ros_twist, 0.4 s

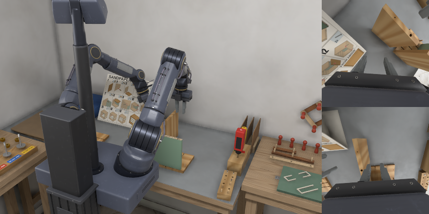R 560 -148 208, 0 0 -100, 0 -100 0, 26. L 569 31 156, 1 -39 -92, -81 -54 23, 50. Base. Camera -960 -766 1019, 81 39 -43, 43 -90 0

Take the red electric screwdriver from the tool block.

right_twist: {linear: {x: -0.075, y: -0.269, z: 0.078}, angular: {x: 0.00, y: 0.00, z: 0.00}}
right_gripper: {position: 0.064}
left_twist: {linear: {x: -0.007, y: -0.155, z: 0.123}, angular: {x: 0.63, y: 0.38, z: 1.51}}
left_gripper: {position: 0.030}
cmd_vel: {linear: {x: 0.000, y: 0.000}, angular: {z: 0.000}}
